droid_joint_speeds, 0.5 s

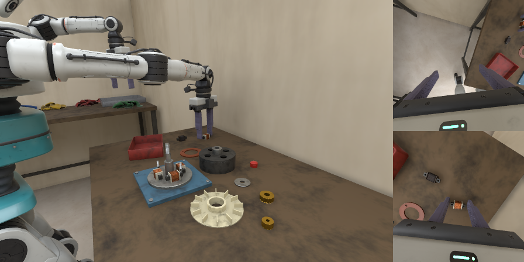R joints 84 22 -88 35 87 -85 -71, 639 -290 20, 0 0 -100, 99 -10 0, 55. L joints 125 16 -113 76 125 -88 53, 500 80 239, 0 0 -100, 0 -100 0, 128. Torso joints 348. Base. Camera -35 -801 292, 74 61 -29, 63 -78 -5

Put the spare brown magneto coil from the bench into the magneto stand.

[0.05, 0.04, 0.02, 0.08, 0.00, -0.06, 0.04, 0.72, 0.00, 0.00, 0.00, 0.00, 0.00, 0.00, 0.00, 0.00, 0.000, 0.000, 0.000, 0.000]
